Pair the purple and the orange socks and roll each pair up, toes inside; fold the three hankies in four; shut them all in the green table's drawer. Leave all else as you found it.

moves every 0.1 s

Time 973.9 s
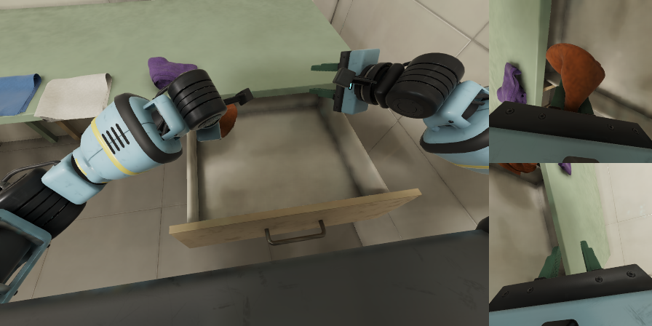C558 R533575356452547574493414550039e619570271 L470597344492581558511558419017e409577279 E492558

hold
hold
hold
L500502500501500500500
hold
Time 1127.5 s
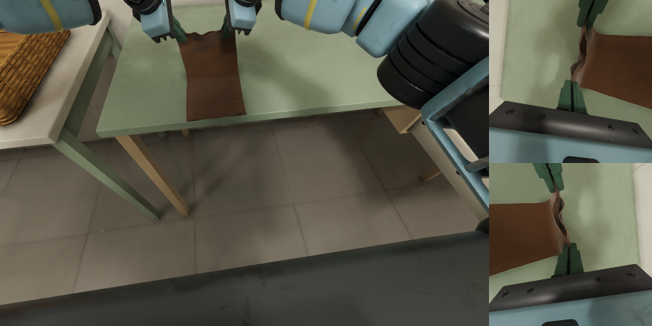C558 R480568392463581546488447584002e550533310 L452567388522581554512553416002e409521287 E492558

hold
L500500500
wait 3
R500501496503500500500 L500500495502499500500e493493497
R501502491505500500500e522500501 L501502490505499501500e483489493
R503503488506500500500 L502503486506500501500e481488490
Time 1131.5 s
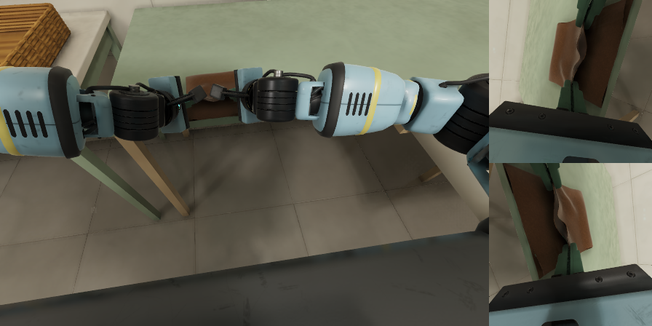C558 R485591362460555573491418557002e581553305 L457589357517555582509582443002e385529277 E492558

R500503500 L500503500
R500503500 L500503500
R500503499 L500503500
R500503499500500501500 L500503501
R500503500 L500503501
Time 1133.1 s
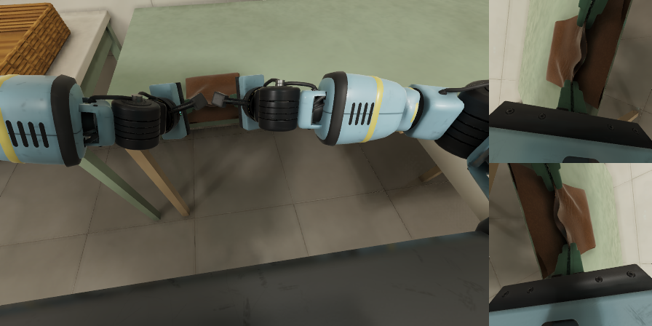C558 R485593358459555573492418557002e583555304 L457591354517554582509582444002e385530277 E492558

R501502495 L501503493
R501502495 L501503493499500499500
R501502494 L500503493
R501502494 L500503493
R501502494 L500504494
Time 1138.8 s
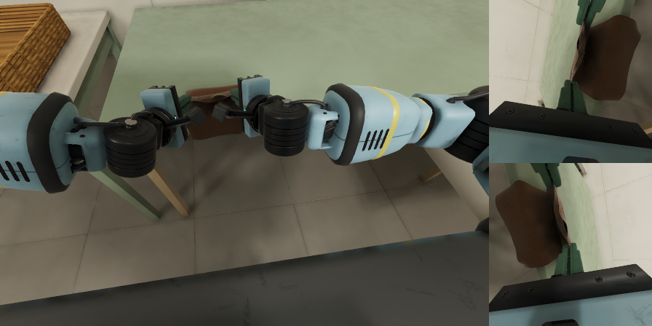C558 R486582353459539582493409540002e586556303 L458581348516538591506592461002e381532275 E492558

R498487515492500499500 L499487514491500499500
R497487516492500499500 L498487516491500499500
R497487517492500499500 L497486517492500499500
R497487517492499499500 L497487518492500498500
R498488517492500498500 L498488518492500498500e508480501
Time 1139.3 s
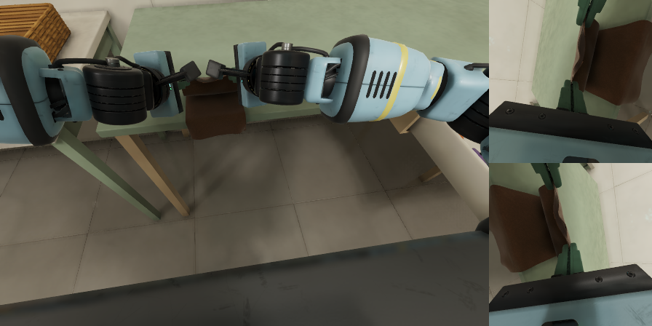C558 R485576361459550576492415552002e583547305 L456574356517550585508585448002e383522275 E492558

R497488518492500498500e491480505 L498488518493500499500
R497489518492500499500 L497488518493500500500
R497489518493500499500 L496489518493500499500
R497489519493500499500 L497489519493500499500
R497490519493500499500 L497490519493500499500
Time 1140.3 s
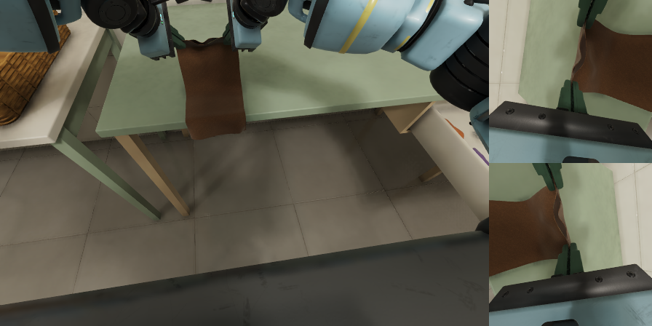C558 R482565381462570560489432573002e569534309 L453563377519570569511568428002e395510279 E492558

R497496516497500499500 L498496516497500499500e511504507
R497497515496500499500 L497498515496499500500
R497497515496500500500 L497497515496499500500
R498497515497500500500 L497496515497500499500
R498498514497500499500 L498498515497500499500
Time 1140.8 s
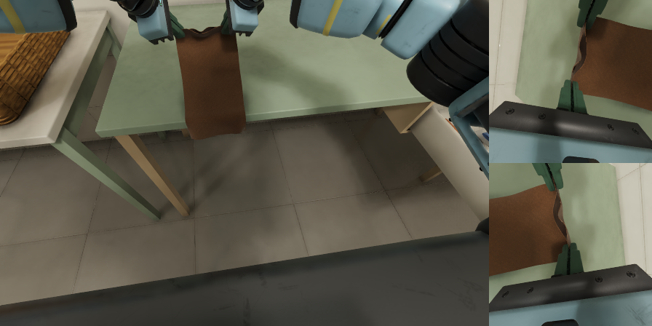C558 R481563390462574555488437577002e560533310 L452562385520574564512563424002e401513283 E492558

R497498514496500499500 L498498515496500500500
R498498514496500499500 L498499514496500500500
R498499513497500500500 L498499513497500499500
R499499508498500500500 L499500508
hold
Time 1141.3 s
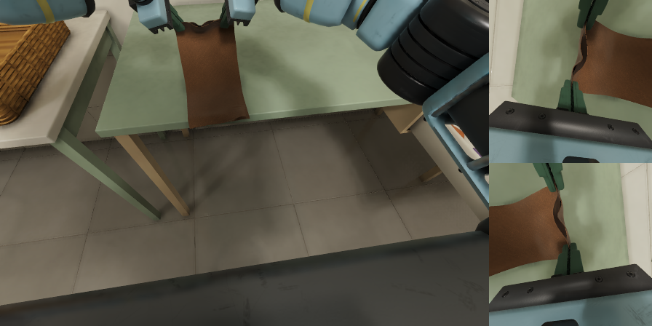C558 R480563396463578551488442580002e549531309 L451561390521577560512559420002e409518287 E492558

hold
R500500499
hold
L499500500
L499500500499500500500
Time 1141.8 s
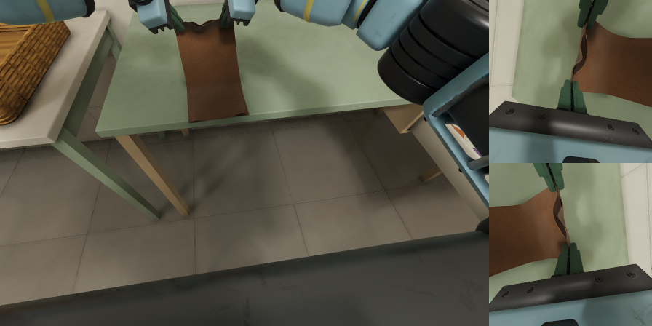C558 R480563395463578551488441580002e549531309 L451561390521577560512559420002e409518287 E492558

hold
hold
hold
R500500496 L501500495
R501500492 L501500491
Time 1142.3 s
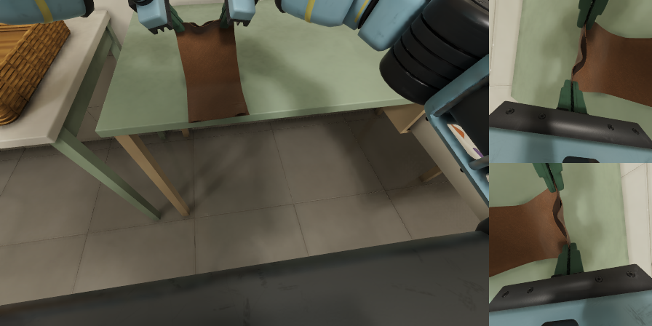C558 R480563395463578551488441580002e550531309 L451561390521577560512559420002e408518286 E492558

R502501490e514498500 L501500490
R501501489 L501501490
R502500489 L501501489
R502502489 L501501489499500501500
R502502489 L502501489e495491495
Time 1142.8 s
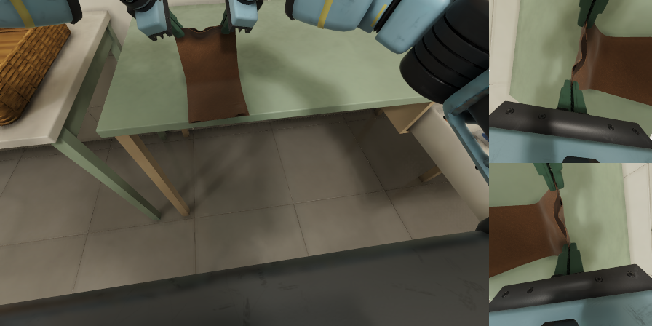C558 R481563389463578551488441580002e557531310 L452562384520577560512559420002e403516284 E492558

R502501490 L502501490
R503501491501501501500 L502501490501500500500
R503501491503500501500 L503501490502500500500
R504503490504500500500 L504502490503500501500
R504503490503500500500 L504503490503500501500
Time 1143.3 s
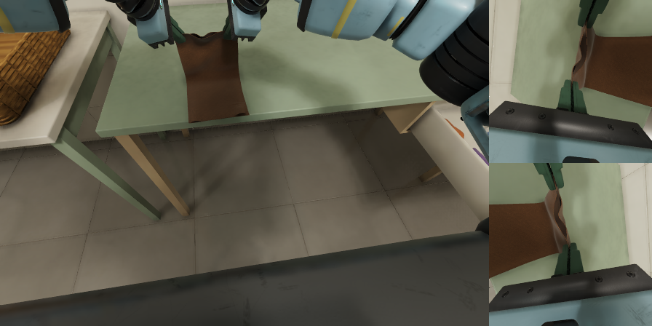C558 R482564384463575554488438578002e564532309 L453562379520576562512561422002e400511281 E492558

R504504490503500501500 L504504490503500500500
R504504490503500501500 L503504490503500500500
R503505490503500501500e513500498 L503504490503500500500
R503505490503500500500 L503505490504500501500
R503505490504500500500 L503505489504500501500
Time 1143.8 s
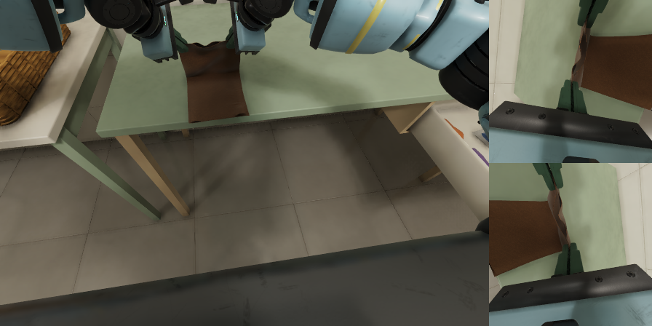C558 R484566378462572558489434574002e571533309 L455565374519572567511566426002e397509279 E492558

R503506489505500501500 L503506488504501501500e496495496
R502506489505500501500 L503506488504501500500e495495495
R502506489505500501500 L502506488504500500500
R501506488505500501500 L502507488505500501500
R502507488504500501500 L501508488505500501500
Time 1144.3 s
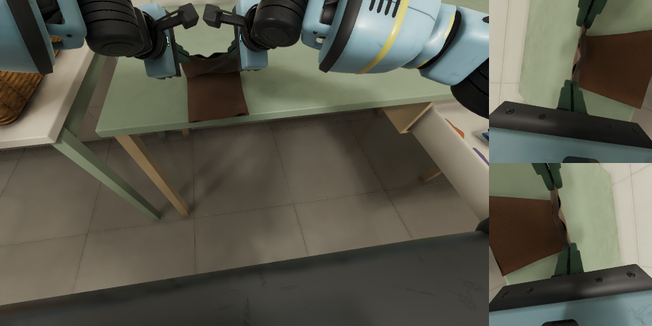C558 R485570371461565565490427567002e577536307 L457568366518566573510573432002e393508277 E492558

R502509488504500500500 L501509488505500501500
R502509489505500500500 L501508489504500500500
R501508489505500501500 L502509488504500500500
R501508489505500501500 L501508489505500501500
R502509489505500501500 L502509489505500501500
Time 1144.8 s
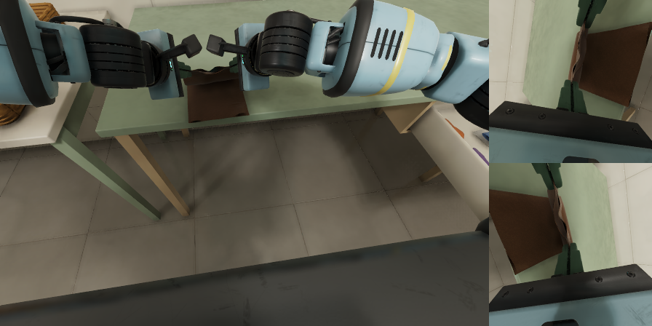C558 R486574366460559570491422562002e582541306 L457572361518560578509578438002e389512276 E492558

R502510489505500501500 L502510489505500501500
R502511489505500501500 L501511488505500501500
R502511489504500501500 L501511488504500500500e497511501
R501511489504500501500 L502511489504500500500e497511501
R501511490505500501500 L502512490505500501500e496512501
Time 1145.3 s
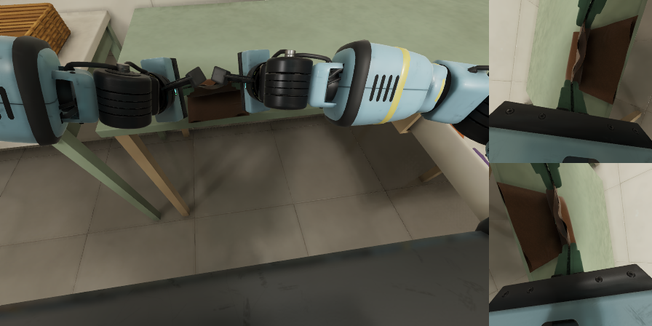C558 R487580359459552575492416554002e585547305 L458578354517553583508583446002e386518276 E492558

R501512491505500500500 L501512491505500501500
R501510493505500500500 L501511492505500501500
R501509493504500501500 L501510493504500501500
R501509494504500501500 L501509494504500501500
R501509495504500501500 L501509494503500500500
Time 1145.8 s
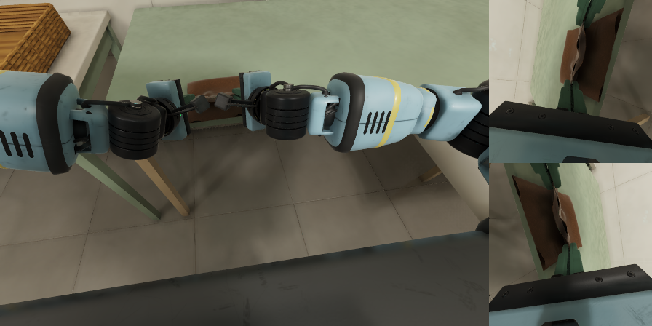C558 R487586355459546579493412547002e586553303 L459584350516546587506588453002e385526277 E492558

R501509494503500501500e501506498 L501509494503500500500
R501508495503500500500 L500508495504500500500
R501507496504500500500 L501507496504500501500
R500508497504500501500 L501507496504500501500
R500506498503500501500 L501506497503500500500
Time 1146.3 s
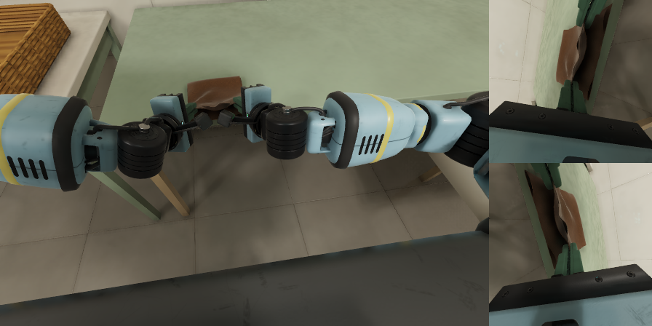C558 R488590353458540581494409542002e587557302 L459588347516540590506591458002e385531277 E492558

R500504498502500500500 L500505498502500500500
hold
R500500500
hold
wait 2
R500500499502500501500 L500501499502500500500
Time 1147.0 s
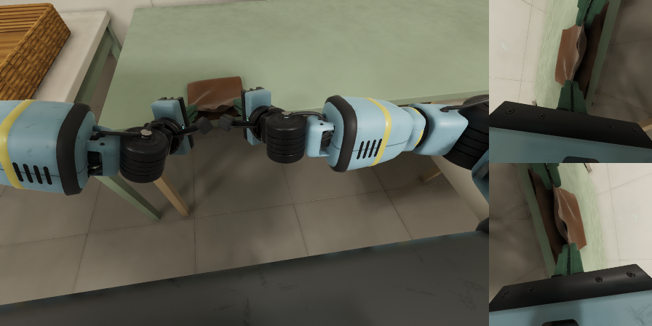C558 R488591352458539582494409540002e587559301 L459589347516539591506591459002e385533277 E492558

R501501497503500501500 L501502498503500500500
R501502496504501501500 L501502497504500501500
R501502496504501501500 L501501496504500501500e503502502
R501502496504500501500 L501502496504500500500
R501501497504500500500 L501501497504500500500
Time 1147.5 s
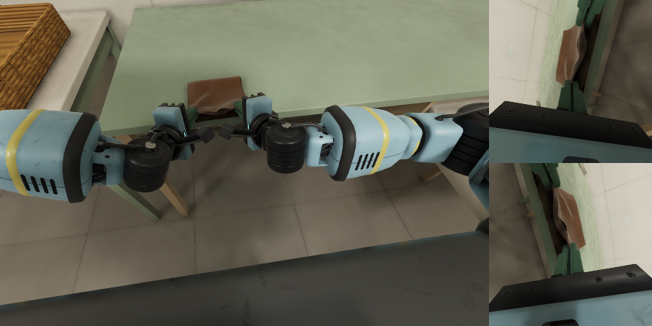C558 R488591350458533585496406534002e587562300 L460590346516533593505594465002e385535278 E492558

R501501496504500500500 L501502496504500501500
R500500495504500501500 L501501495504500501500
R501500495503500501500 L501500495503500500500
R501500496503500500500 L500500496503500500500
R501501496503500500500 L500501496503500500500
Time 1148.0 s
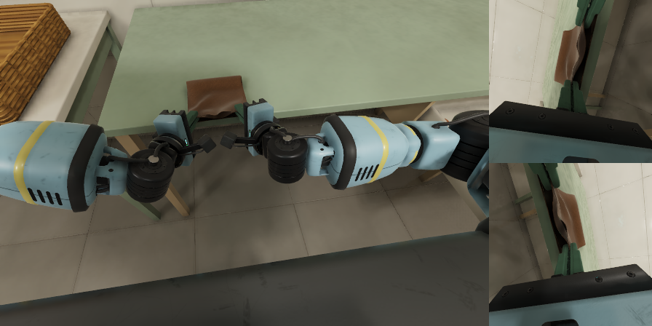C558 R489592348458527586496404528002e588564299 L460590343515528595504596471002e385538278 E492558

R500501496503500501500 L500501496503500501500
R500500497 L500500497
R500499499501500500500 L501499499501500500500
hold
L500500500
hold
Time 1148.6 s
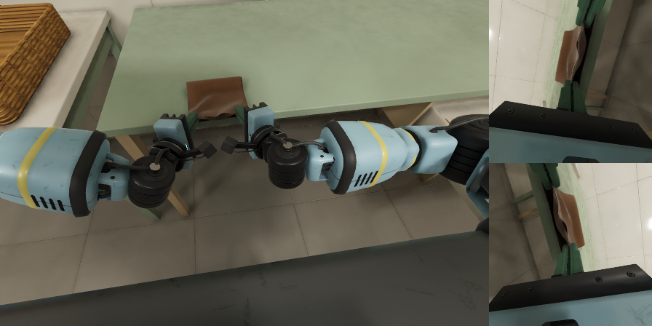C558 R489592347458525587496403526002e588566299 L460590342515525596504597474002e385540278 E492558

R500500502 L499500502
R499500504 L499500504
R499500505 L499500505
R499500505 L499500505
R499500504 L500500504
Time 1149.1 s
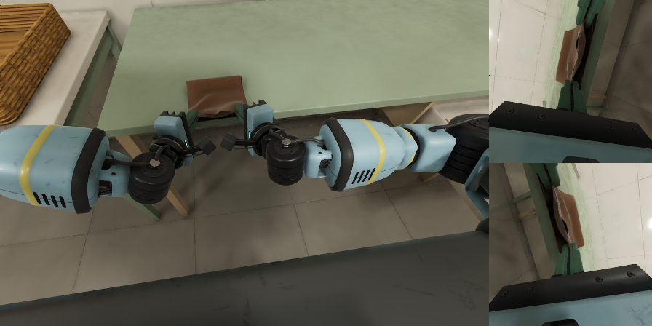C558 R488592349458525587496403526002e587565299 L460590344515525596504597474002e385540278 E492558

R499500504 L500500504
hold
hold
hold
R501499500500500500510 L500499500500500500510
R501497501500500500512 L500497501500500500512
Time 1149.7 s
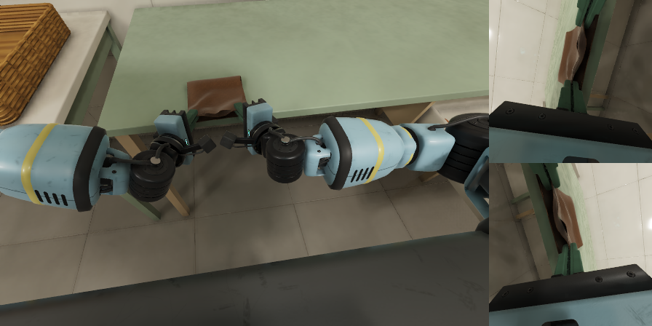C558 R488592350458525587496403526005e587565299 L460590345515525596504596474002e385540278 E492558

L500497501
R500498500500499499500 L500497500
R500498498e501495502 L500498499
R501499497e500497501 L500499498
R501500495e501501499 L500500495
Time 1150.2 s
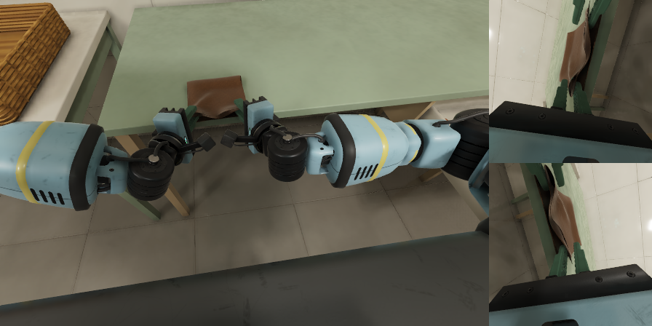C558 R489590349457525587495403526014e588563299 L460589345515525596504596474014e385539278 E492558

R501499493e501501499 L501499493
R501499491e501501499 L502500491e501499501
R502500490e502501499 L502500489e501499501
R503500488e502502498 L502499487
R502500487e502503498 L501500488
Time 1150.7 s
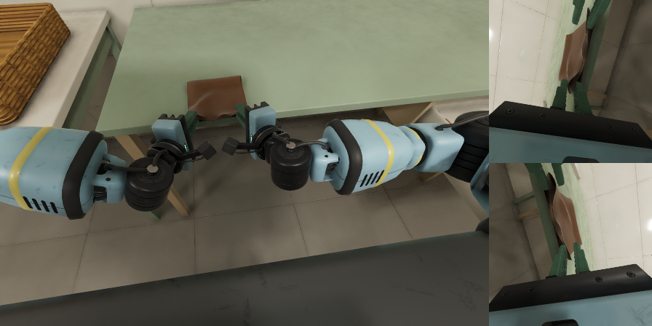C558 R489590345457525587495403526014e589564299 L461589340515525596504597474014e385538278 E492558

R501500492e500502499 L501500492
Re500502499
hold
hold
hold
hold
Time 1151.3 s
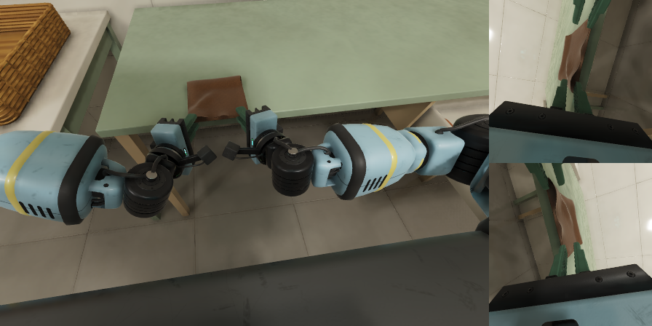C558 R490590342457525587495403526014e589565298 L461589338515525596504597474014e385539278 E492558

R500495501495500500497 L500495502495500499497
R499490502490500499500 L499490504490501499500
R498489504487499499500e500478507 L499489506488501498500
R498493506487499499496e499478507 L499492508487501498496
R498495511487499498500 L498495513487501498500
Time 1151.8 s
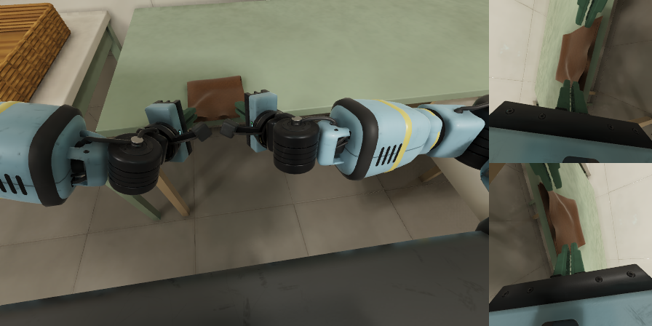C558 R489586345457541580494410543004e589557301 L460585341518542589506590457004e383531276 E492558

R497498516487499498495 L498497516488501497495
R496499520487498499500 L497498520488501497500
R496500522488498499500e499491503 L497498523488502497500e506480500
R497501520488499499500e493484505 L498499521488502497500
R497501516488499499500 L499500516488501498500
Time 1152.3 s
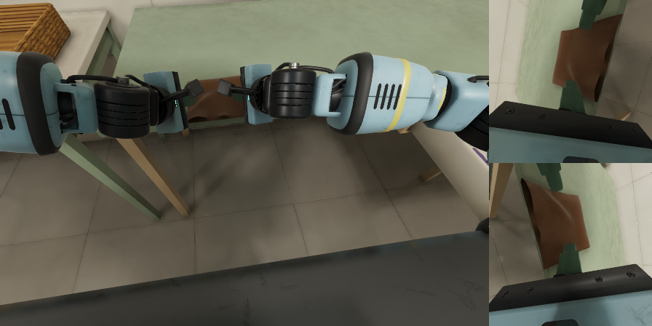C558 R487586354456558569492421561000e587550303 L459584351522558579509579439000e384521275 E492558

R497501511492499499500 L499501510492500498500
R499503506496499499500 L500502506496500499500
R499503505498500500500 L499503505
R499503504 L499504505499500500500
R499506503499500500500 L499506504499500500500
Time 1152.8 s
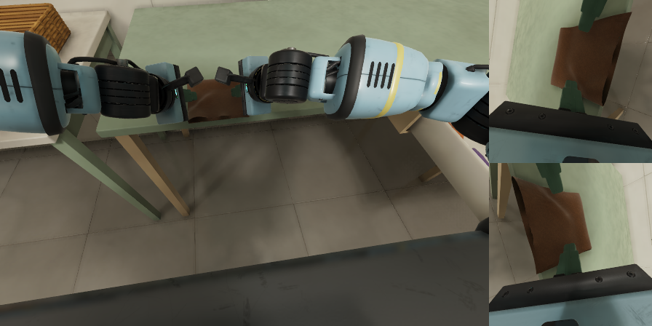C558 R486587359456564563491427567000e585547305 L459586355523564573510573433000e387519277 E492558

R499507503499500500500 L500507503499500500500
R500508503498500500500 L500508502498500500500
R500509502 L500510502
R500511501499500499500 L500511501499500500500
R499511501499500499500 L500510500499500500500
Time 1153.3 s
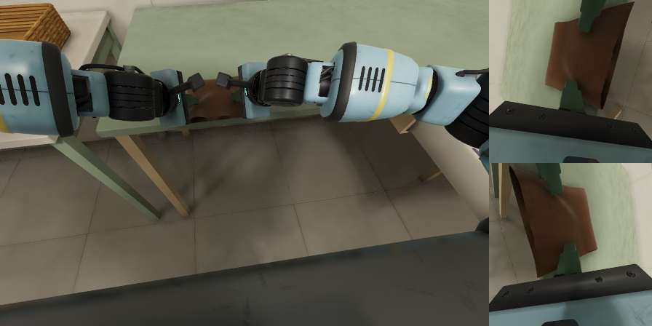C558 R486592360456566561490429569000e584549305 L459591356523566572510572431000e388521278 E492558

R500507501 L500506500
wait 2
R500502500
R500502499499500500500
R501502498 L500501499
R501502496 L500501497
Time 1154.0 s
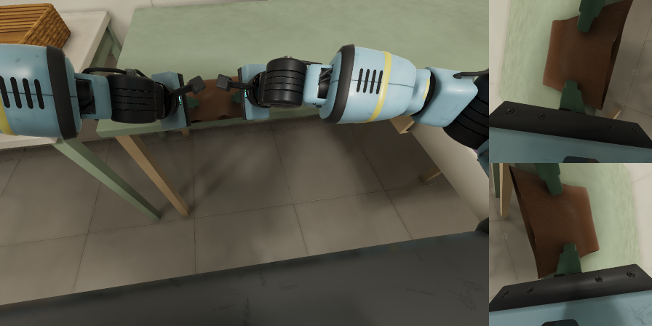C558 R486593360456566561490429570000e583550305 L459592356523566571510571431000e388522278 E492558

R501502495 L501501496499500499500
R501502494 L501501495
R501503494 L501501495
R501503494 L501501496500501500500
R501503494 L501501496
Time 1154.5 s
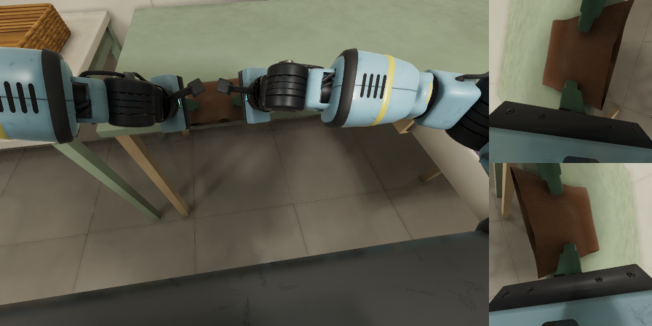C558 R486593357456566561490429569000e584550304 L459592353524566571511571430000e387522278 E492558

R501503495 L500501495
R501503495498500500500 L500501495
R501503494 L500501496
hold
R501503498
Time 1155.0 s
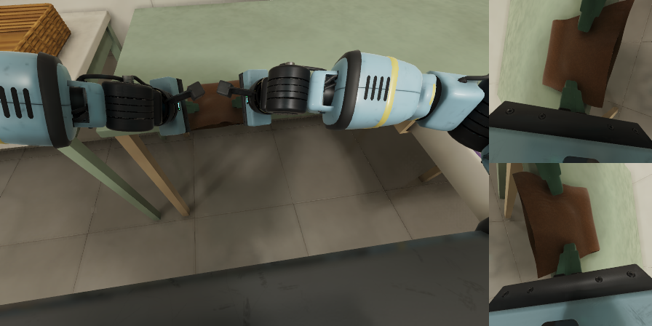C558 R487593355456566561490429570000e585550304 L459592351524566571510571430000e386523277 E492558

hold
hold
hold
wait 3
L500495499
L500488498501500500500
